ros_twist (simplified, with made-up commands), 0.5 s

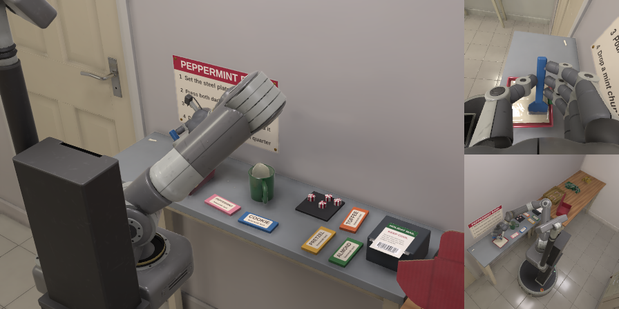R 515 212 121, 6 77 -64, 100 -3 5, 12, tips 0 -20 175, 30 16 177, 0 15 178, -30 14 178. Camera -762 -854 1049, 71 49 -51, 55 -84 -5

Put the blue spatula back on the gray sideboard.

twist: {linear: {x: -0.006, y: 0.029, z: 0.042}, angular: {x: 0.00, y: 0.00, z: 0.00}}
gripper: {position: 0.000}
thumb: {thumb_x: 0.000, thumb_y: 0.000, thumb_z: 0.000}
index: {index_x: 0.000, index_y: 0.000, index_z: 0.000}
middle: {middle_x: 0.000, middle_y: 0.000, middle_z: 0.000}
ring: {ring_x: 0.000, ring_y: 0.000, ring_z: 0.000}
